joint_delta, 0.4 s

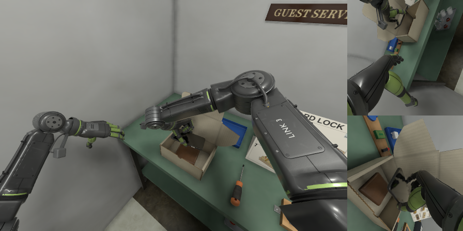R joints 101 13 -119 91 74 -105 98, 483 -161 989, -32 -46 -83, 83 -56 -1, 44, tips 13 8 124, 15 89 126, 6 45 63, -10 43 56, -22 42 51. L joints 41 34 -23 95 70 -86 -55, 533 198 986, 26 3 -96, -17 99 -2, 96, tips 15 21 118, 21 -114 119, 4 -115 120, -12 -115 117, -27 -107 100. Torso joints 477. Base. Head -12 40. Camera 109 -15 1455, 75 -16 -65, -21 -98 0

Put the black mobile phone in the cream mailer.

R486476491467498493504485t501530496i502471497m500500500r500500500l501500501 L501500501501502498501500t500500500i500500500m500500500l500497498 T498 B500500500
